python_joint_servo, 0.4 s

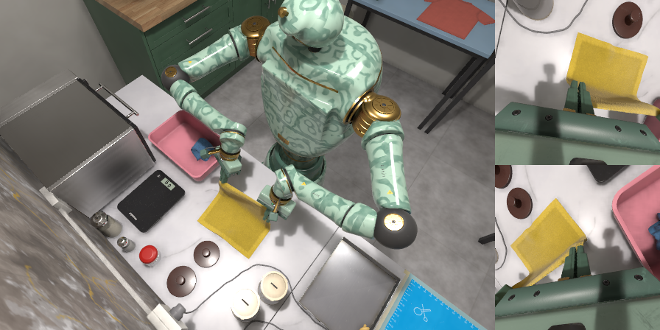R joints 88 22 -98 117 86 -100 145, 436 -31 114, 33 6 -94, -22 -96 -14, 2. L joints 102 47 -115 132 80 -85 132, 420 182 112, 32 0 -95, 23 -97 8, 3. Torso joints 284. Base. Camera 683 367 1026, -33 -36 -87, -74 68 0
right.servo_j([1.533, 0.378, -1.711, 2.046, 1.493, -1.754, 2.525])
right.gripper.move(0.002)
left.servo_j([1.776, 0.823, -2.015, 2.304, 1.388, -1.476, 2.303])
left.gripper.move(0.003)
torso.move(0.284)
base.move(0.000, 0.000, 0.000)

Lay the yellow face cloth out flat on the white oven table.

right.servo_j([1.439, 0.343, -1.833, 2.139, 1.366, -1.817, 2.729])
right.gripper.move(0.000)
left.servo_j([1.625, 0.772, -2.104, 2.400, 1.189, -1.588, 2.545])
left.gripper.move(0.000)
